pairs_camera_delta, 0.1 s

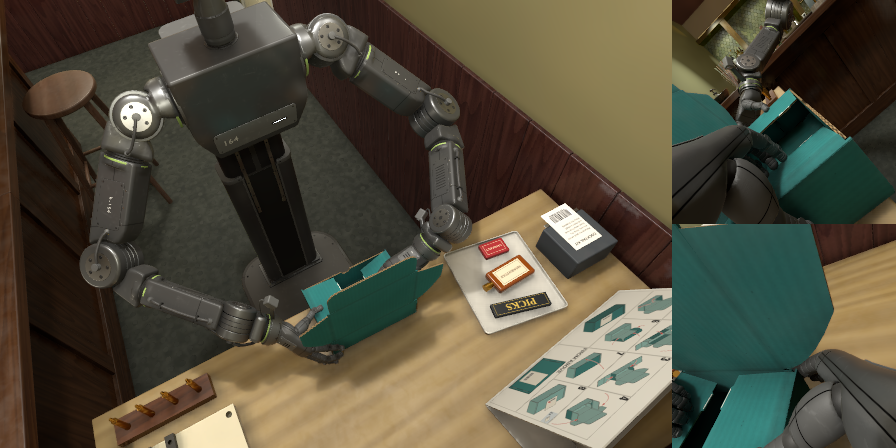R -18 228 959, 73 -24 65, 50 83 -26, 81, tips 20 -5 103, 19 91 103, 3 101 103, -13 108 94, -29 98 78. L 129 134 1018, -12 67 74, 88 -27 39, 61, tips 13 -5 105, 18 -79 105, 3 -79 105, -11 -74 102, -23 -70 92. Base. Camera 1818, -10 -58 -81

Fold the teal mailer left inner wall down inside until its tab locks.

R: position x=+0 y=+3 z=+6 rotation rx=-1.4 ry=-0.1 rz=-0.3 grip=-6 thumb thumb_x=-26 thumb_y=+12 thumb_z=-1 index index_x=+0 index_y=+1 index_z=-1 middle middle_x=+0 middle_y=+0 middle_z=+0 ring ring_x=+0 ring_y=+0 ring_z=-1 little little_x=-1 little_y=+1 little_z=+0 | L: position x=+2 y=+4 z=+3 rotation rx=+2.2 ry=+3.1 rz=-2.5 grip=-4 thumb thumb_x=+0 thumb_y=-3 thumb_z=+0 index index_x=+0 index_y=+0 index_z=+0 middle middle_x=+0 middle_y=+0 middle_z=+0 ring ring_x=+0 ring_y=-1 ring_z=+0 little little_x=+0 little_y=+3 little_z=+0
